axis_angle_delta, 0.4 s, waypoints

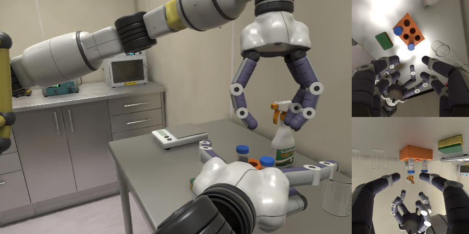R 873 15 152, 36 91 -20, -93 36 0, 59, tips 30 -44 233, 29 41 234, -29 132 227, -29 -132 227. L 905 90 240, 0 -21 -98, 100 -2 0, 70, tips 30 48 234, 29 -48 235, -29 -47 234, -29 47 235. Camera 767 -521 448, -14 94 -31, 99 13 -4

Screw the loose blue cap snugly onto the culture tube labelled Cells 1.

right position: -0.4 -1.1 0.4; rotation: 0.15 0.20 0.97 0.4; gripper: 5.9; thumb: 0.0 -0.1 0.0; index: 0.0 0.0 0.0; middle: 0.0 0.0 0.0; ring: 0.0 0.0 0.0
left position: 0.0 0.0 2.5; rotation: 0.99 0.16 0.04 0.4; gripper: 7.0; thumb: 0.0 0.0 0.0; index: 0.0 0.0 0.0; middle: 0.0 0.0 0.0; ring: 0.0 0.0 0.0
